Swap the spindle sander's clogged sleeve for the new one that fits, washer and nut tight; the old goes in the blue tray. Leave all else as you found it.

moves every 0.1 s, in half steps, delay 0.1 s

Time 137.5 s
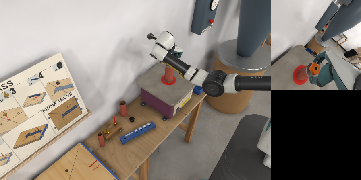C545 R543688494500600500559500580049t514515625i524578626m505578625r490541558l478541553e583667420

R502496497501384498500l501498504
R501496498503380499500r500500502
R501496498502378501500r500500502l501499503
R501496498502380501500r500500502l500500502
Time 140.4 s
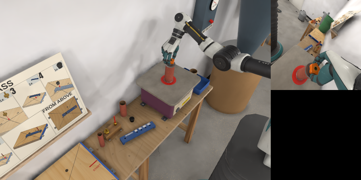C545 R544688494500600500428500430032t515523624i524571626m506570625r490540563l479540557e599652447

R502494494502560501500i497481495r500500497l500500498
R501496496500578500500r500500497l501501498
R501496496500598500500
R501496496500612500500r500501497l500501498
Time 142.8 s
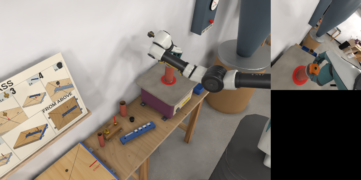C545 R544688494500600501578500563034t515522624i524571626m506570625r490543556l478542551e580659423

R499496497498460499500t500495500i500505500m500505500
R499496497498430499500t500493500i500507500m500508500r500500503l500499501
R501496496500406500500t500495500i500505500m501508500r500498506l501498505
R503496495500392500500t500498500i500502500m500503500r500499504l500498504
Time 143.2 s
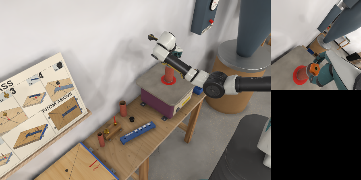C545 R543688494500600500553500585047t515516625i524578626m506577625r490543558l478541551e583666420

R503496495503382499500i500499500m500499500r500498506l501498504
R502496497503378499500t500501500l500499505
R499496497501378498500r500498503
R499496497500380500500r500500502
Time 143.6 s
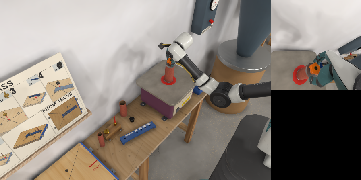C545 R544688493500600500477500597048t515515624i524578626m506578625r490541564l479539558e593680418

R499496497500380500500
R499496497500378500500r500500501
R499494497499380502500
R501494496499378502500
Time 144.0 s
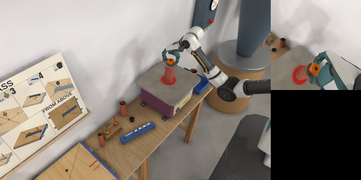C545 R544689493501600501414500550047t515516624i524578626m506578625r490540566l478539559e606683429

R502496497497380501500
R501494498497384501500
R501494498497394501500
R501494496499416502500
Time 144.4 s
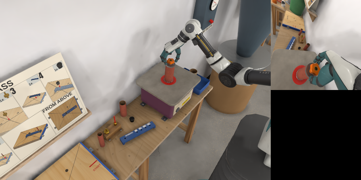C545 R544689494500600500404501473047t515516624i524578626m506578625r490540566l478539559e609672442

R501494496500436500500
R501494496500448500500
R501494496500448500500
R503496495500460500500
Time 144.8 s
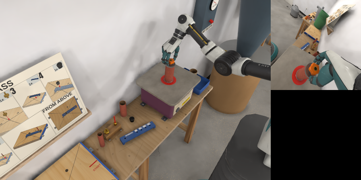C545 R543688494500600500424500435047t515516624i524578626m506578625r490540566l478539559e602657446

R503494495500478500500
hold
R501496496
hold
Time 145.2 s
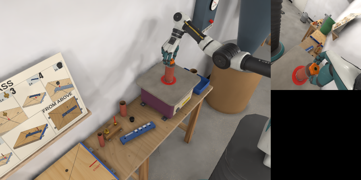C545 R544688494500600500434499425047t515516624i524578626m506578625r490540566l478539559e597647447

hold
Rt500506500i500493500m500494500
Rt500512500i500487500m500488500
R502496494500502500500t500512500i500487500m500488500
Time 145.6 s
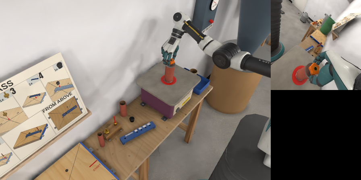C545 R543688494500600500434500425041t515518625i524574626m506575625r490540566l478539559e597647447

R503496495500504500500t500500499i500497500
Rt501513497i499493498m500497498r500500499l501500499
R502498497501508498500t503526493i498488496m500492496r500500497l501500497
R502498497503526499500t504535489i498483495m500487494
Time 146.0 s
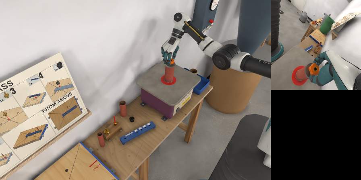C545 R543688493500600499433499426035t515520624i524570626m506570626r490540565l479539559e598648447

R502496497502546501500t503528491i498486495m500489495r500500497
R503496495500556500500t504531490i497483495m500486495r500500497l501501497
R502496494500560500500t505533488i497481494m499484494
R501496496500578500500t505532489r500500497
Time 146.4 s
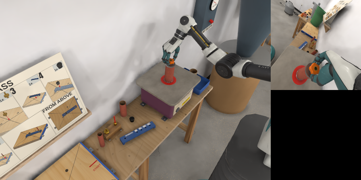C545 R544688494500600500414500449033t514523624i525570626m506571625r490540561l479539555e603660446

R501496496500600500500r500500497l500500498
R501496496499614502500l500500498
R501496496499618502500
R499496494500620500500t506533489r499501498l500501499
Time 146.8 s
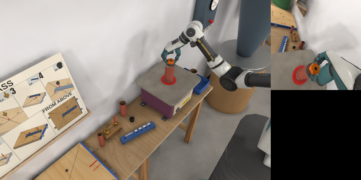C545 R544689494500600500401500514032t513523624i525570626m505570625r491540558l479540553e611676439

R499496494500622500500
R499496494501620498500
R499496494501620498500t507533489i496480494r500501499l500501499
R499496494501622498500
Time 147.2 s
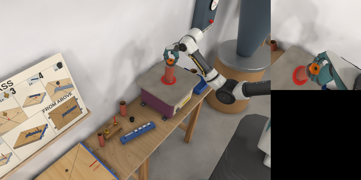C545 R544689494499600500442500581032t514523624i525570626m505570625r490541557l479541552e603684425

R499496494501622498500
R499496494499620497500r500502499
R499496494499622497500
R499496494499612497500
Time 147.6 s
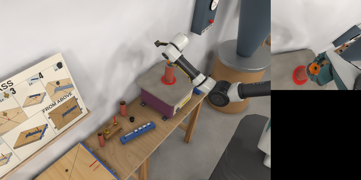C545 R544689494499600500520500598032t515523624i525570626m505569625r490542556l478542551e590678418

R498496496501600498500
R498496496500586500500
R498494496498554499500
hold
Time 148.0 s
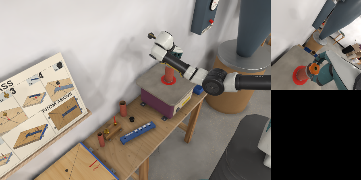C545 R544689494499600501575500566032t515523624i525570626m505570625r490543556l478542551e581663421

hold
hold
R499496494500498500500t504524493i497485496m501489496
Rt501507499i499496499m500497499
R499496494500494500500t500499500i500501500m500501500
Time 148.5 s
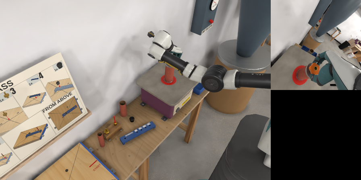C545 R544689494500600500578500563032t515523624i525570626m505570625r490543556l478542551e580659423

R499496494498486499500t500497500i500503500m500503500
R499496497498460499500t500495500i500505500m500505500
R499496497498430499500t500492500i499507500m501508500r500499502l501498503
R502496497501408498500t500495500i499505500m501507500r500498506l501498506
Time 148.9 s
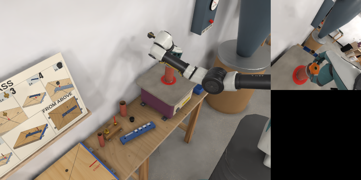C545 R543689494499600500570500571039t515520624i525574626m505574625r490543556l478542551e581663421

R503496495501392498500t500498500i499502500m501502500r500498505l500499504
R502496497502384501500t500501500r500497504l500499502
R502496497502378501500r500498503l500500502
R501496498502378501500i500499500r500499503
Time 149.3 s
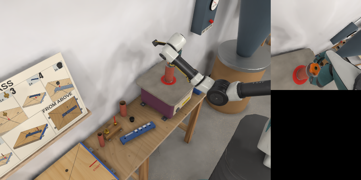C545 R544689493500600499509501600049t515515624i523579626m506579625r490540561l478540556e590678418

R501496498501378498500l500500502
R499496497500380500500l500500502
R499496497500380500500r500501501
R501496496499378502500r500501501
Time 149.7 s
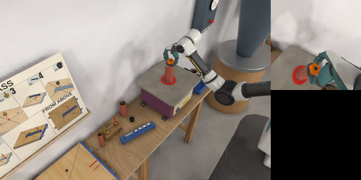C545 R544689494501600500433500574047t515516624i523578626m506578625r490539564l478539558e603683425

R501494496499378502500r500501501
R501496496497380501500r500500501
R499494497498384499500
R499494497497394501500
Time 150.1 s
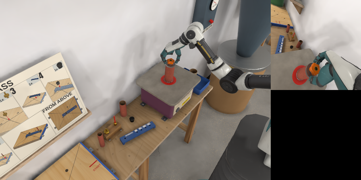C545 R544689493501600501400501502047t515516624i523578626m506578625r490540565l478539559e610676439

R499494497499416502500
R502494497499436502500
R502494497500446500500
R502494497500448500500
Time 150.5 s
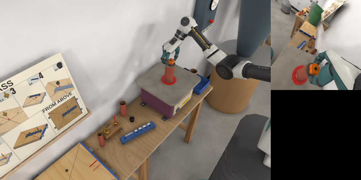C545 R544689494500600500416500445047t515516624i523578626m506578625r490540566l478539559e604660446

R501496496500458500500
hold
hold
hold
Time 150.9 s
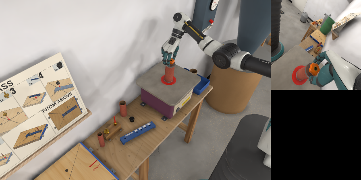C545 R543689494500600499434499425047t515516624i523578626m506578625r490540566l478539559e597646447

Rt500506500i500493500m500494500
Rt500512500i500487500m500488500
R502496494500502500500t500512500i500486500m500488500
R502496494500504500500t500502500i500497499m501495500
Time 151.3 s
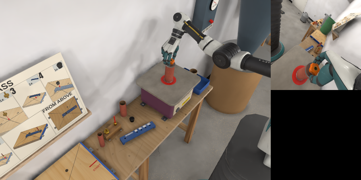C545 R544689494500600500434500425037t515520625i524572626m506573626r490540566l478539559e597647447

Rt501512497i499494498m500497498r500501499l501500499
R502496497501508498500t503526493i498489496m500492496r500500497l501500497
R502496497503526499500t504534488i498484495m499487494
R501496496502546501500t504532489i498483495r500500497
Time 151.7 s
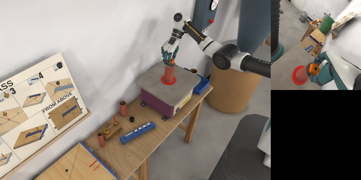C545 R544689494500600500432500427034t515521625i524570626m506571625r490540565l479539558e598649447

R502496494501556503500t504534488i498481494m499484494r500500497l500500498
R501494496499560502500m500484494l500501498
R501496496500578500500r500500497l501501498
R501496496500598500500r500500497l500501498
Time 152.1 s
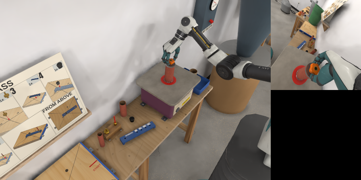C545 R544689494500600500411500454033t514522624i525570625m506570625r491540561l479540555e606664445

R502496494500614500500
R501496496499618502500r499501498l500500498
R499496494499622502500
R499496494500622500500
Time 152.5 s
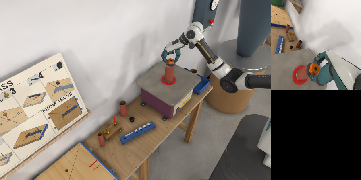C545 R544689494500600500403500523032t513523624i525569625m507571625r490540558l479541553e611679436

R499496494500622500500t506533489r500501499l500501499
R501496496501620498500
R501496496499622497500
R499496494499622497500i496481495r500501499
